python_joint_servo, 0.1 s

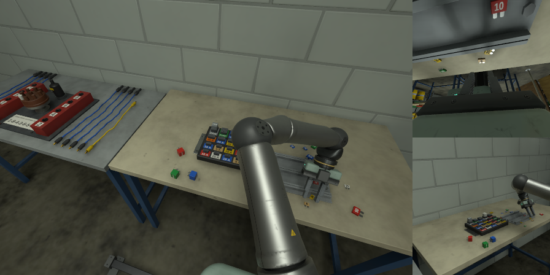R joints -32 69 -70 100 -137 -92 -48, 431 -101 49, -59 8 -80, -13 -99 -1, 31. Torso joints 519. Base. Camera 10 173 688, 67 20 -71, 28 -96 0
arm.servo_j([-0.554, 1.204, -1.230, 1.737, -2.396, -1.611, -0.845])
arm.gripper.move(0.031)
torso.move(0.519)
base.move(0.000, 0.000, 0.000)

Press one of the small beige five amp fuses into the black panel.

arm.servo_j([-0.543, 1.220, -1.218, 1.732, -2.389, -1.605, -0.836])
